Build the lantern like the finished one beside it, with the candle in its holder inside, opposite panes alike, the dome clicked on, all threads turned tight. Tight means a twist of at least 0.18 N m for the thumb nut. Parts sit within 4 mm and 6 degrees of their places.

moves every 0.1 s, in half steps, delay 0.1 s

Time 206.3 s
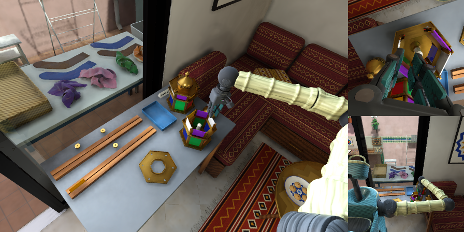C550 R571674409500600500403500476020e679604358

R426500458500512500503
R417504452500514500500e449490542
R411506449500516500500e442494543
R407508444498518501500e432488546
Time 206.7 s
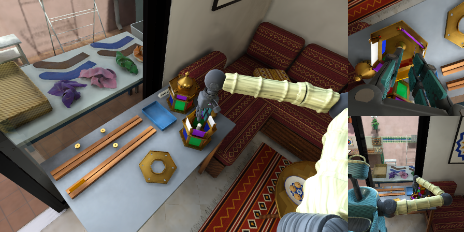C550 R553675398501600500401501486023e668601367

R406506445499516503500e425484546
R407508447501516502500e424486544
R407514447500516500500e415488545
R407516447500518500500e413488542
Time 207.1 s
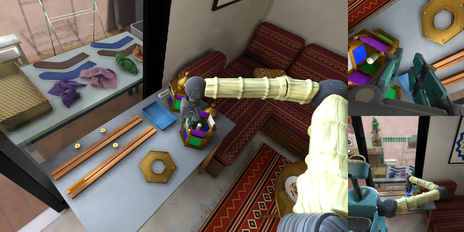C550 R532677386501600500400501499023e650598377

R407518447499518503500e412490537
R409520448499516503500e410496534
R409520448500516500503e401498533
R409522448500516500500e396500529
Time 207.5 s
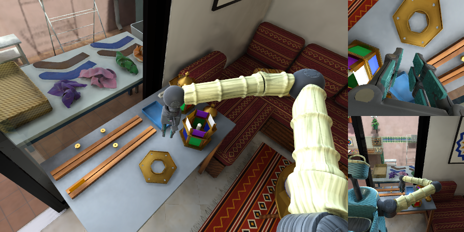C550 R512682375500600500401500513026e628596385

R409524448500516500500e396502524
R409524448501516502500e400506519
R409526448499516503500e394510514
R408524449499518503500e396510510
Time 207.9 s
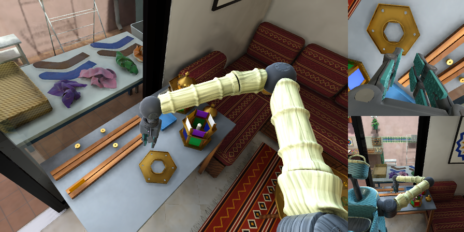C550 R492688363501600500403501525026e604597390

R409524448501518502500e391512503
R409526448500516500500e393516499
R408522449500516500500e396516495
R409522448501516502500e394516489
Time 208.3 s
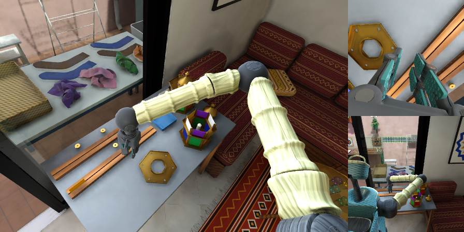C550 R471693352501600500407501538026e579600389

R411526447501516502503e402520486
R411524449501516502500e400522480
R411526449501516502500e402522476
R411526449499516503500e404522473
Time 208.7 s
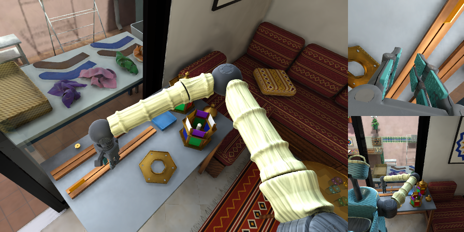C550 R451699340501600500413500549029e556605385

R409522450499518503500e406520467
R413524450500516500500e408524463
R418522454500514500500e414524461
R430520460501512502500e432518466
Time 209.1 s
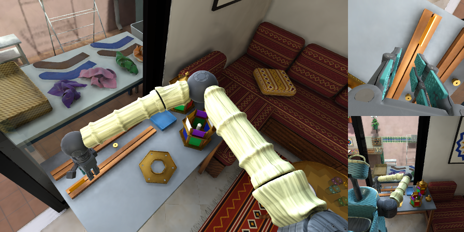C550 R432704329501600500420501560029e535610377

R444518467501512502500e447522471
R456512477501510502500
R466514482501506502500
R478520486
